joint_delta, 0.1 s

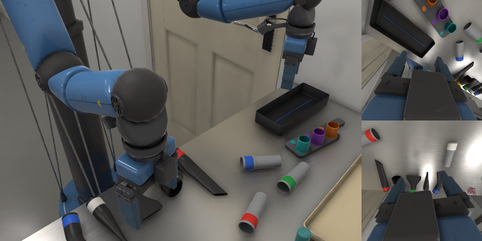R joints 16 22 93 0 -115 -16, 538 -344 177, 0 0 -100, 0 -100 0, 94. L joints -3 27 84 0 -111 13, 588 193 168, 0 0 -100, 18 -98 0, 76. Torso joints 815. Base. Camera 816 -638 672, -45 64 -62, 82 57 -2

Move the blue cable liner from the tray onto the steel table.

L516497491500512574493 B500500500
